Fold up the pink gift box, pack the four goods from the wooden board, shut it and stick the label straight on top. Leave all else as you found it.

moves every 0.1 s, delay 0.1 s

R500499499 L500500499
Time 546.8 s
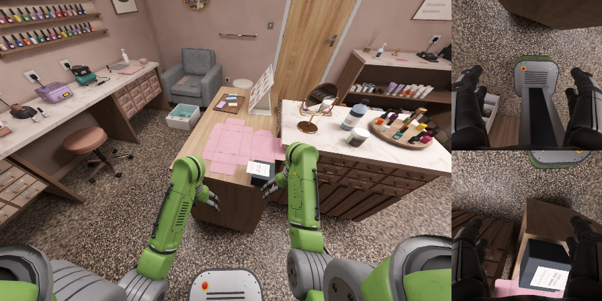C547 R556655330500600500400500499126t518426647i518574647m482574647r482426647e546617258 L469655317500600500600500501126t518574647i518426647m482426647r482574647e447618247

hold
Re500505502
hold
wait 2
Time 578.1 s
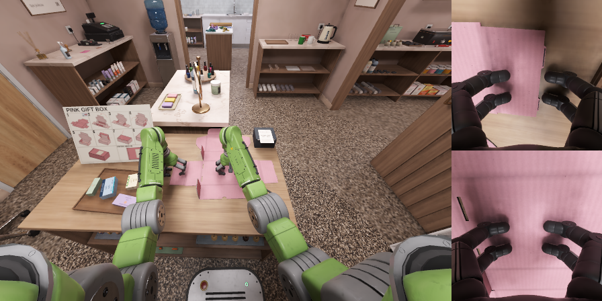C547 R501666367500600501400500498044t518470631i518530630m482530631r482470631e526615295 L431665366514599501401514498045t518531630i518470631m482470631r482531630e436617291

Rm500504502 L508502500r500499500
Ri500505503 L508501499
L506501499t500499500
L505501499499500495500t500497500
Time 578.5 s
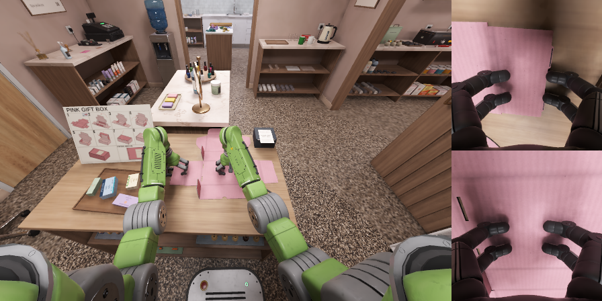C547 R501666367500600501400500498044t518470631i518530630m482530631r482469631e527615295 L433665366513599501401513498047t518533631i518470631m482470631r482533631e438617291

L504498499500500488500r500497500
Rt500499501 L502496499500500483500t500495500r500496500
Ri500506503 L501494499500500480500t500494499r500495500
L502492499500500482500t500493499
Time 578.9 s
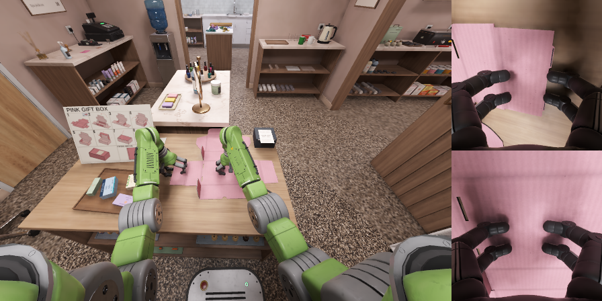C547 R501666367500600501400500498044t518470631i518529630m482530631r482469631e527615295 L434663366530595501405530498048t518534632i518470631m482470631r482533631e434616292

L502489500500500487500r500494499
Ri500507504m500505502 L505486500500500492500t500492498
L509483500r500494499
L512481500
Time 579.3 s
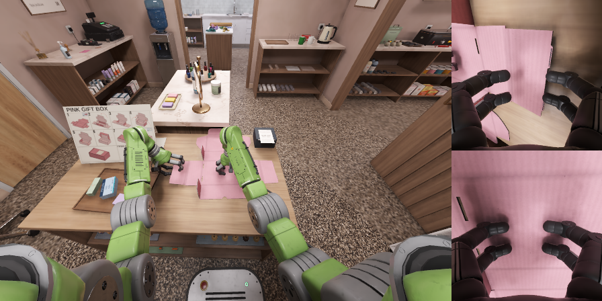C547 R501666367500600501400500498044t518469631i518529630m482530631r482469631e527616295 L434658366545589501411545499046t518532631i518470631m482470631r482532631e430614293

L515481500t500493498r500495499
Ri500508504r500501501 L519479500
L522477500
L524474500t500499500
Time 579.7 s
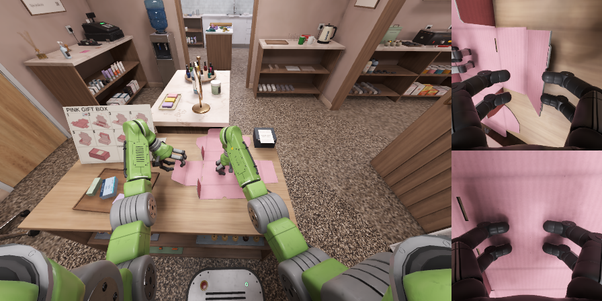C547 R501666367500600501400500498044t518470631i518530630m482531631r482470631e527615295 L439649366545589501411545498040t518526629i518470631m482470631r482528630e431611293

L524471500t500504501r500502501
Rt500499500 L526472500r500503501
Rm500503501 L530473501t500504501r500503501
Ri500508503 L530478501r500502500
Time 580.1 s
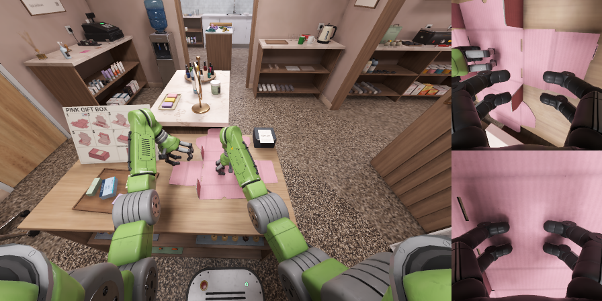C547 R501665367500600501400500498044t518470631i518530631m482531631r482470631e526615295 L450637366545589501411545499043t518529630i518470631m482470631r482529631e435606294

Rt500499500m500502501 L527486501
Rr500500501 L523491500
L522492500
Rr500499501 L523496500
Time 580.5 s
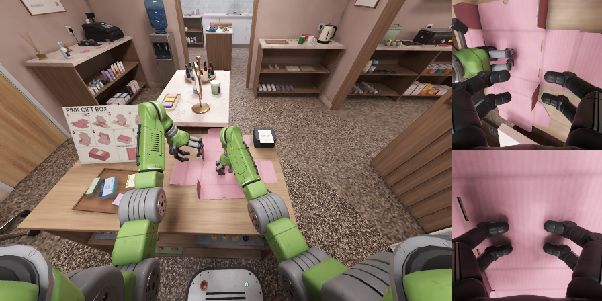C547 R501666367499600501400500498045t518469630i518530630m482532631r482470630e526616295 L461631366545589501411545499045t518530630i518470631m482470631r482530631e440604294

Rt500499501m500501502 L525502501
Ri500508504 L525507501
L521509501
L503509500500500502500
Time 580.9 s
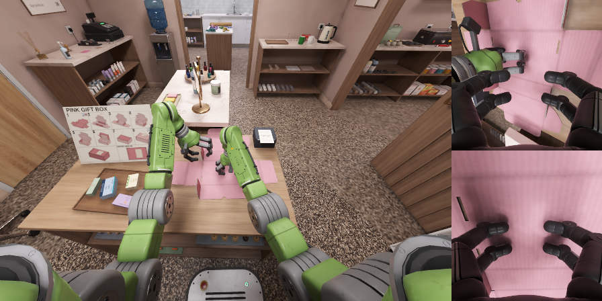C547 R501666367499600501400499497045t518469630i518530630m482531631r482470630e526616295 L471632366545589500411545499045t518530630i518470631m482470631r482530630e444606295

L476507499500500506500
L458504499500500509500
Rt500500501m500501501 L454499499500500512500
Rr500499501 L460489499500500514500
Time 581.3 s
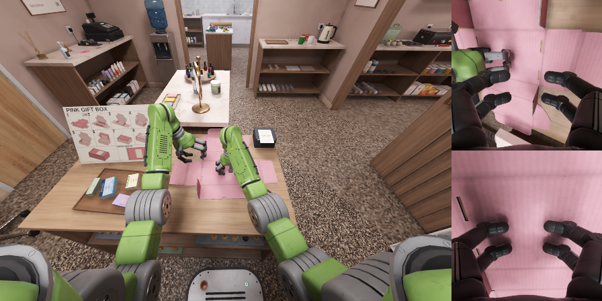C547 R501666367499600501400499497045t518469631i518530630m482531631r482470630e526616295 L460635366536593501407536498045t518530630i518470631m482470631r482530630e443606295

Rm500501501 L469475499499500516500
L481474499499500513500
Rm500500501 L493485499500500507500
Ri500508504
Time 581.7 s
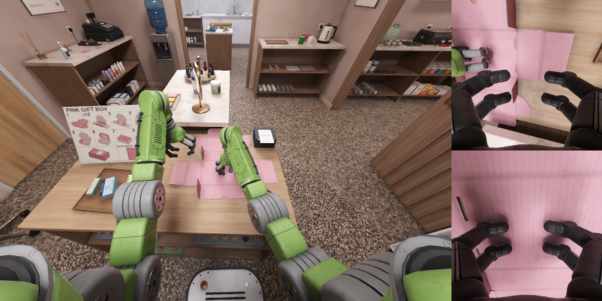C547 R501666367499600501400500497045t518469631i518531630m482531631r482470630e526615295 L448627366518598500402518498045t518530630i518470631m482470631r482530630e442593294

hold
hold
L496505500
L492511500500500501500
